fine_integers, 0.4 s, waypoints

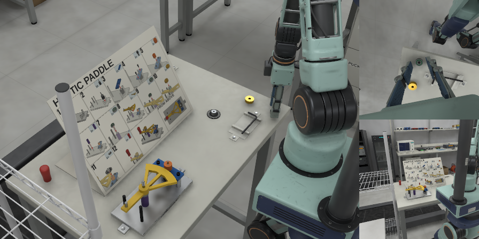R 219 -290 29, 0 0 -100, -41 91 0, 44. Base. Camera -88 796 1008, 38 -62 -69, -86 -52 0
21908,-29007,2933,6543,-30704,14,4387,0,0,0

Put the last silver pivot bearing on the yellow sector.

21884,-28970,2308,6554,-30718,56,4387,-8,4,0
